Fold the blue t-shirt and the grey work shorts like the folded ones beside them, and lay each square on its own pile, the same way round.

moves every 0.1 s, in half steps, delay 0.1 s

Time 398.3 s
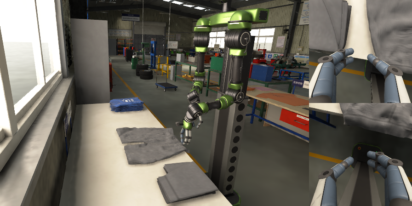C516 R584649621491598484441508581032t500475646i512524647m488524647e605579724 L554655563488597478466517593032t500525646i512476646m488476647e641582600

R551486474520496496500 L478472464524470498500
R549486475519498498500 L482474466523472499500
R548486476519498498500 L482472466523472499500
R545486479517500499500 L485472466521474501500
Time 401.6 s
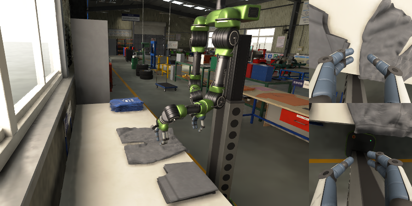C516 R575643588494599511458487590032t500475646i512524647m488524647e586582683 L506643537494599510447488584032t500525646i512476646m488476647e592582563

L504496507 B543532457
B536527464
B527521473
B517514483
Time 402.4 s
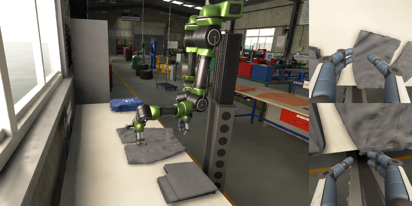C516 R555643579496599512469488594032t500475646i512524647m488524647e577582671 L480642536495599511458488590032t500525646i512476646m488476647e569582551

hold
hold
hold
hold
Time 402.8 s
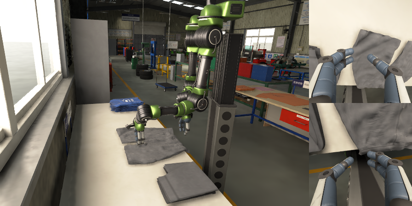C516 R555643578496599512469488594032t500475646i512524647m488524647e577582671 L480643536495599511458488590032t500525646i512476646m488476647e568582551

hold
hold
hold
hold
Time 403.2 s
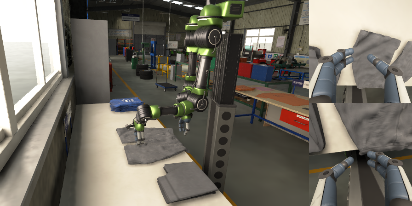C516 R555643578496599512469488594032t500475646i512524647m488524647e577582671 L480643536495599511458488590032t500525646i512476646m488476647e568582551

hold
hold
R501508502e500510500 L501508502e500510500
R503524500e500524500 L503522500e500524500
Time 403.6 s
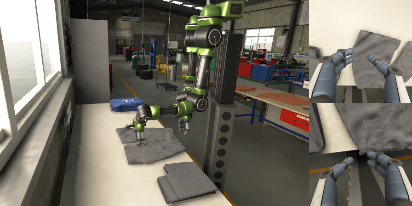C516 R555643578496599512469488594032t500475646i512524647m488524647e577582671 L480643536495599511458488590032t500525646i512476646m488476647e568582551

R504544502e500540500 L504542502e500540500
R504560502e500550500 L504558502e500550500
R501562502e500554500 L501562502e500554500
R501560502e500556500 L501560502e500556500
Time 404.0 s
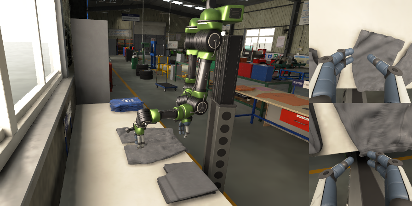C516 R555650578496599512469488594032t500475646i512524647m488524647e577587671 L480650536495599511458488590032t500525646i512476646m488476647e568587551

R501558502e500556500 L501558502e500556500
R501556502e500556500 L501554502e500556500
R501552502e500556500 L501550502e500556500
R503540500e500556500 L503540500e500556500
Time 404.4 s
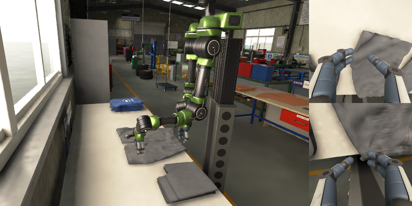C516 R555661578496599512469488594032t500475646i512524647m488524647e577598671 L480660536495599511458488590032t500525646i512476646m488476647e568598550

hold
hold
hold
hold
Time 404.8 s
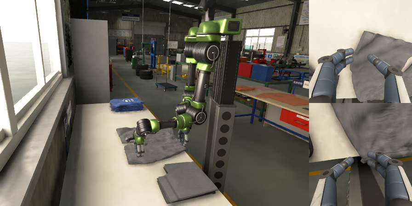C516 R555663578496599512469488594032t500475646i512524647m488524647e577603671 L480663536495599511458488590032t500525646i512476646m488476647e568603551

hold
R501506502 L501504502
R501510502 L501510502500502500500
R500518503500498500500 L501516502500504500500
R500524503 L501522502
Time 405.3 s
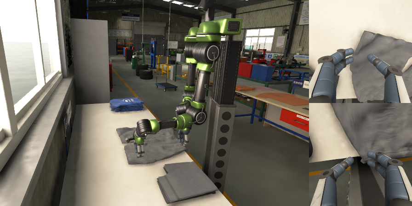C516 R555664578496599512469488594032t500475646i512524647m488524647e577603671 L480664536495599511459488590032t500525646i512476646m488476647e568603550

R500530503 L500528503500506500500
R501534502500498500500 L500532503500506500500
R501538504500496500500 L498536501500508500500
R500538503 L500538500500506500500
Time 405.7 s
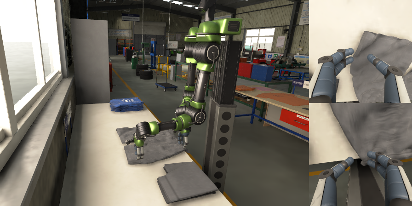C516 R555669578496599512468487594032t500475646i512524647m488524647e577603670 L480669536496599511461488591032t500525646i512476646m488476647e566603550

R501538504500496500500 L500538500500508500500
R500538503 L501538502
R501536502500496500500 L501534502500506500500
R501532502 L501532502498506501500
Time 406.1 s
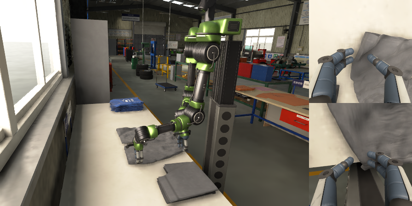C516 R554675579496599512466487593032t500475646i512524647m488524647e577603669 L479675536496599512465488593032t500525646i512476646m488476647e564602549

R501526502 L501524502
R501520504498498501500 L501520502500504500500
hold
R501508504
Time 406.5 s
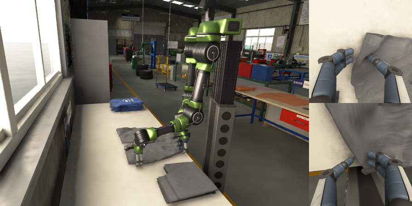C516 R554679579496599511465488593031t500476645i512524647m488524647e576603669 L479679536496599511467488594031t500525646i512476646m488477647e562602548

Lm500499500
hold
R501506504
Rt500498501 Li500499501
Rt500499501i500499500m500499500 Lt500498500i500501501m500500501
R499506506t500503499i500496499m500496499 Lt500495499i500502500m500502500
R501506507t500509498i500492498m500492498 L501504504t500489496i500507498m500508498
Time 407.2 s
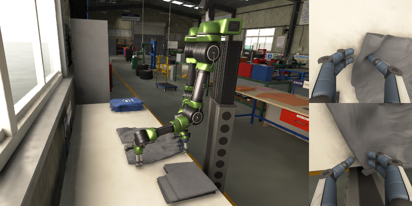C516 R554679578495599510465489593031t500476645i512524647m488524647e577603669 L479679536496599511468488594031t500525646i512476646m488477646e562602548

R499506508t500518494i500486496m500486496 L499504506t500481492i500515495m500515495
R499504508t500518493i500485495m500485495 L499502508t500481492i500515495m500515495
R499500508t500515494i500487496m500486496 Lt500478489i500519493m500519493
Rt500507498i500493498m500492498 L501496507t500486494i500513496m500513496
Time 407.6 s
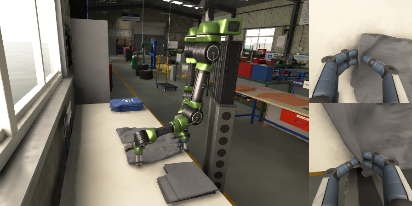C516 R554680579495599511465488593000t500493639i512510643m488510643e577603669 L479680537497599512468488594000t500506639i512490642m488490642e562602548

R501498507t500503501i500496500m500496500 L501498507t500490497i500509498m500509498
R501500507t500502501 Lt500492497
R501500507i500497500m500497500 L499500506t500493498i500508498m500507498
R501500507t500501501 L498498507t500494498i500507498m500506498
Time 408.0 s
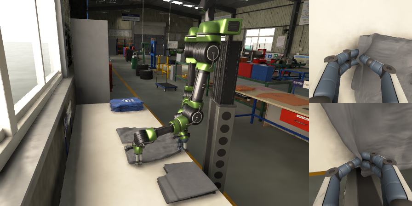C516 R554680580495599511465488593000t500493641i512510644m488509644e577603670 L479680537497599512468488594000t500506640i512490643m488491643e562602548

R499500506t500500501i500498500m500498500 Li500506498
R499500506t500503499i500496499m500497499 L499498506t500491497i500509497m500509497
R499500506t500513494i500488496m500489496 L501500507t500483491i500516493m500516493
R501500507t500522487i500480491m500481491 L501500507t500480488i500519491m500518491
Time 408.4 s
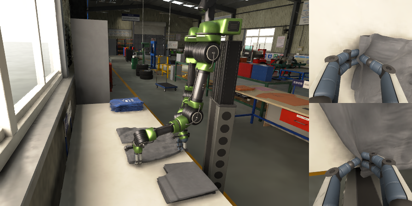C516 R553680581495599511465488593000t500492642i512509645m488508644e577603671 L478680538497599512468488594000t500505641i512490644m488491644e562602548

Rt500523486i500480490m500481490 Li500520491m500519491
Rt500522486i500480490m500481490 Lt500480488
hold
hold
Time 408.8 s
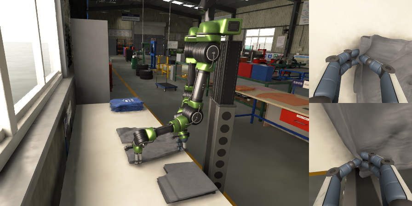C516 R553680582495599511465488593000t500494642i512507645m488506644e577603671 L478680539497599512468488594000t500505641i512491645m488492644e562602548

Li500519490
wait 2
R501494502 L500490503498500501500
R501488504499500498500 L499480506
R501482504 L499470508497500503500
R501476507496500498500 L499462511497500503500
R501472507 L499456514494498502500
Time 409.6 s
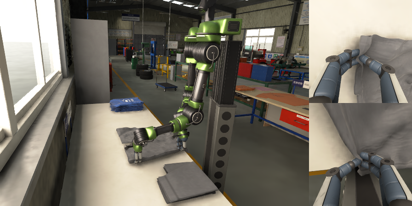C516 R553678582496599511465488593000t500494642i512507645m488506644e578603672 L478677539496599511468489594000t500505641i512491645m488492644e564602549

R499470508496500498500 L497452515494498502500
R499466508496500498500 L496448517494498502500
R499464508494500499500 L496446517494500502500
R499462511494500499500 L497442521494500502500
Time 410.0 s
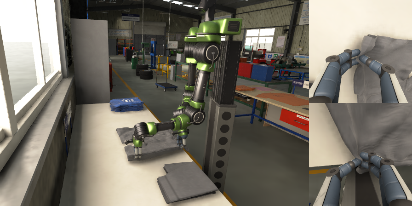C516 R553673583497600508464491593000t500494642i512507645m488506644e579603675 L477670542494600507467491594000t500505641i512491645m488492644e566603551

R499462514494500499500 L493440524494498502500
R499460514496500498500 L493436526493498504500
R499458514495500497500 L492436528493498504500
R497456515495500497500 L491434530493498504500
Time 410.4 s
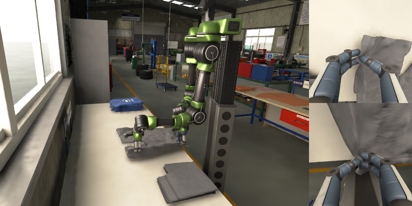C516 R552667585498600505464494593000t500494642i512507645m488506644e581602678 L476660545493600504466494594000t500505641i512491645m488492644e568603552

R496456517493500498500 L491434533493498504500
R494456518494500499500 L491434536493498504500
R495456519494500499500 L489434537493498504500
R497456521495500497500 L489436540493498504500
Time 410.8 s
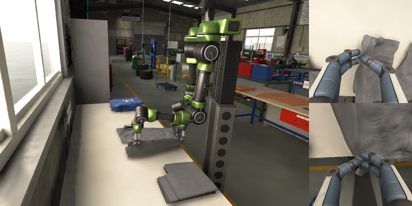C516 R551660587499600502464498593000t500494642i512507645m488506644e583601681 L474650550491600499466498594000t500505641i512491645m488492644e569603553

R497456521493500498500 L487436541494498502500
R495460522 L487438541494500502500
R496462524494500499500 L489440543494500502500
R495464522496500498500 L487444541493498504500
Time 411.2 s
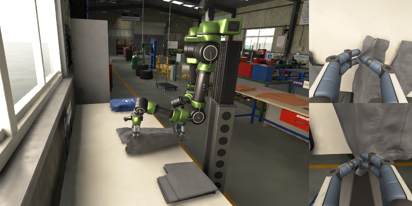C516 R550654591500600499464501593000t500494642i512507645m488506644e586601684 L472640556490599495465501594000t500505641i512491645m488492644e567603553

R493464524495500497500 L487448541493498504500
R493468524495500497500 L489452540493498504500
R495470525 L489454540
R495472522494500499500 L491458539494498502500
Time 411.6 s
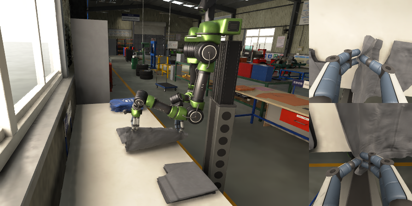C516 R549648594502600496464505593000t500494642i512507645m488506644e589600685 L470632563488599491464504593000t500505641i512491645m488492644e564603554

R495474522 L489460537494498502500
R497476521496500498500 L491464533
R497480518496500498500 L491468530496500501500
R497482518 L493472526497500503500
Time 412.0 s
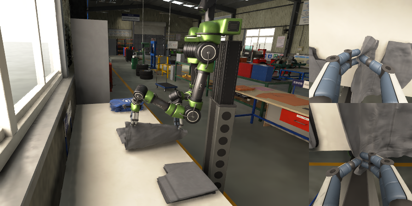C516 R548644598502600493464507593000t500494642i512507645m488506644e592599687 L468626568488599488463507593000t500505641i512491645m488492644e561602555

R497486515 L493476524497500503500
L497484515
hold
hold
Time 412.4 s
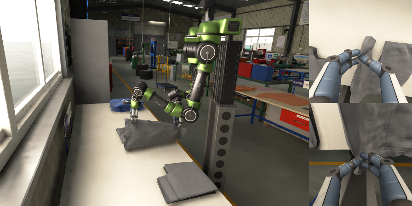C516 R547642600503600492464508593000t500494642i512507644m488506644e593599687 L467623572487598487463508593000t500505641i512491645m488492644e559602555

hold
hold
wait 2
B502495500
B506484500
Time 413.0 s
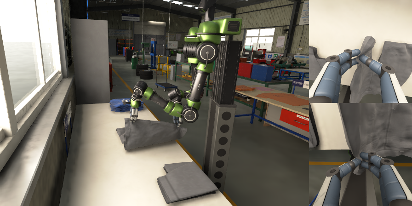C516 R547642600503600492464508593000t500494642i512507645m488506644e593599687 L467623572487598486463508593000t500505641i512491645m488492644e559602555

B510471500
B514459500
B517450500
B520444499
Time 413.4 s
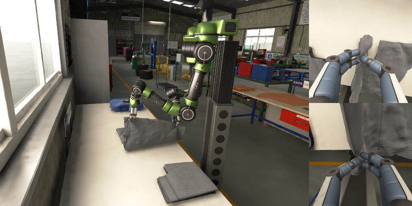C516 R544642610502600493464508593000t500494642i512507644m488506644e590598698 L463623582486598487463507593000t500505641i512491645m488492644e555602567

B520442499
B520443500
R503498495500500500500 B518448500
B515456500
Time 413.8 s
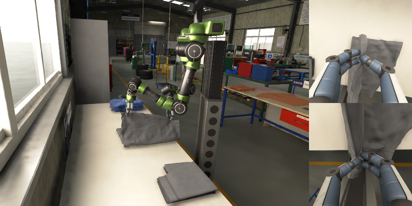C516 R534642636503600492465509593000t500494642i512507644m488506644e581599723 L454623609487598486463508593000t500505641i512491645m488492644e546602591

L503498495 B511466500
B507478500
hold
hold
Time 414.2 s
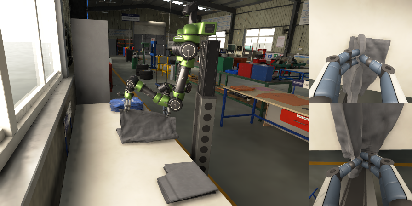C516 R529642652503600491465509593000t500494642i512507644m488506644e576599739 L448623625487598486463508593000t500505641i512491645m488492644e541602607

hold
hold
hold
hold
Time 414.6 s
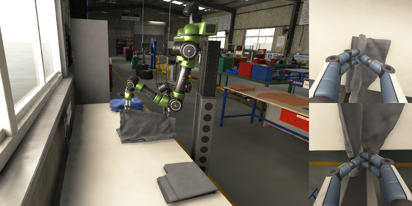C516 R530642650503600492465508593000t500494642i512507644m488506644e576599738 L449623623486598487463507593000t500505641i512491645m488492644e541602607

hold
hold
hold
hold
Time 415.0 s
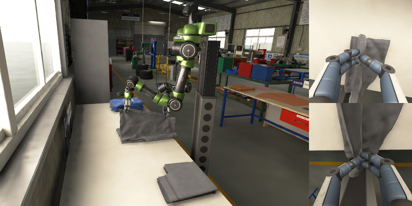C516 R529642652503600492465509593000t500494642i512507644m488506644e576599739 L448623624487598486463508593000t500505641i512491645m488492644e541602607

hold
hold
hold
hold
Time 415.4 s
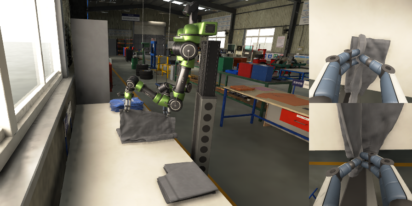C516 R530642651503600492465508593000t500494642i512507644m488506644e576599739 L449623624487598487463508593000t500505641i512491645m488492644e541602607

hold
R501504502497500500500 L499506506499500498500
R499508506 L499512511496500498500
R499514511495502497500 L495520519493500498500
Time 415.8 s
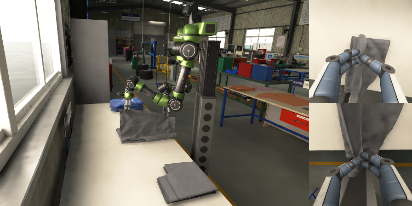C516 R529642651503600491465509593000t500494642i512507644m488506644e576598739 L449623624487598486463508593000t500505641i512491645m488492644e541602607

R499516514493502498500 L493526524492498496500
R499518514492502496500 L492532528492498496500
R497520515490502498500 L491534530491498495500
R497524518489500496500 L491538533491498495500m500519490
